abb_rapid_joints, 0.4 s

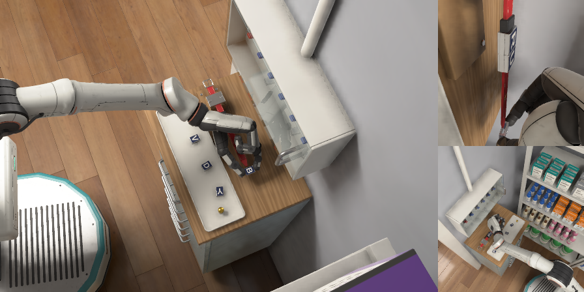R joints -13 39 86 98 -49 -118, 845 -35 60, 23 -83 -50, 97 25 3, 10, tips 20 45 176, 22 90 178, 9 64 90, -14 61 80, -31 59 73. Torso joints 577. Base. Camera 652 -423 1361, 9 33 -94, 99 -16 4
MoveAbsJ [-12.6,39.5,86.1,97.9,-49.1,-117.7], vmax, fine, tool0;
g_MoveTo 10.0;
Set_thumb [20.5,45.5,176.4];
Set_index [22.1,89.6,177.9];
Set_middle [9.4,64.0,89.8];
Set_ring [-14.5,61.0,80.4];
Set_little [-31.3,59.3,72.9];
Set_torso [577.4];
Set_base [0.0,0.0,0.0];

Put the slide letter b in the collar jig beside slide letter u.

MoveAbsJ [-13.3,39.7,85.7,99.2,-50.3,-117.8], vmax, fine, tool0;
g_MoveTo 0.0;
Set_thumb [20.7,51.4,175.1];
Set_index [22.9,83.3,176.5];
Set_middle [9.4,64.0,90.0];
Set_ring [-14.6,61.1,80.3];
Set_little [-30.7,59.3,73.0];
Set_base [0.1,-0.2,0.0];
